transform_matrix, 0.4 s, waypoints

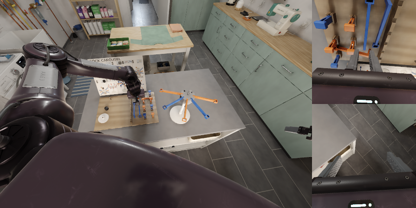R 431 -466 1224, 51 -23 -83, -12 -97 20, 110. L 492 320 967, 21 12 -97, -50 86 0, 24. Base. Head 22 57. Camera 120 25 1609, 50 20 -84, 37 -93 0
right matrix: 0.852 -0.117 0.510 0.431 0.004 -0.973 -0.229 -0.466 0.523 0.197 -0.829 1.224; gripper: 0.110
left matrix: -0.839 -0.503 0.209 0.492 -0.487 0.865 0.123 0.320 -0.242 0.001 -0.970 0.967; gripper: 0.024
base: 0.000 0.000 0.000
head: 0.378 0.998

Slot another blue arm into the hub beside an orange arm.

right matrix: 0.852 -0.117 0.511 0.431 0.004 -0.973 -0.230 -0.466 0.524 0.198 -0.828 1.224
left matrix: -0.839 -0.503 0.209 0.491 -0.488 0.864 0.122 0.322 -0.242 0.001 -0.970 0.910
head: 0.381 0.999
